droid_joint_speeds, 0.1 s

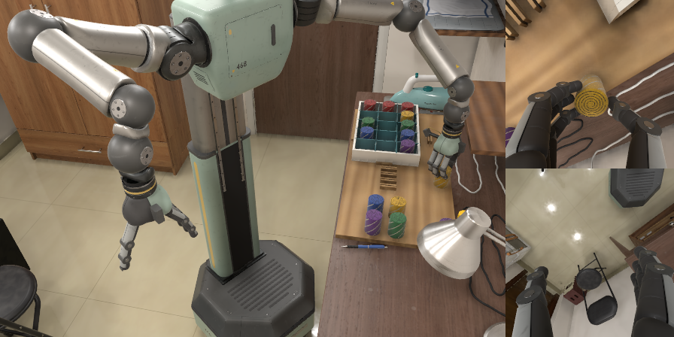R joints -11 119 3 106 -72 24 23, 420 -524 1187, 0 0 -100, 0 100 0, 126, tips 0 -75 145, 23 74 147, 0 74 147, -23 74 147. L joints 71 59 -109 71 -53 1 10, 493 501 846, 1 0 -100, 7 100 0, 49, tips 0 36 145, 23 -20 147, 0 -31 147, -23 -19 147. Torso joints 885. Base. Camera 1081 -757 1880, -63 47 -61, 64 76 -7

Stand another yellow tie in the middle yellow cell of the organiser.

[0.00, 0.00, 0.00, 0.00, 0.00, 0.00, 0.00, 0.00, 0.000, 0.000, 0.000, 0.000, 0.000, 0.000, 0.000, 0.000, 0.000, 0.000, 0.000, 0.000, 0.00, 0.00, 0.00, 0.00, 0.00, 0.00, 0.00, 0.75, 0.000, -0.065, -0.009, 0.000, 0.033, -0.009, 0.000, 0.031, 0.000, 0.000, 0.021, -0.008, 0.000, 0.000, 0.000, 0.00]
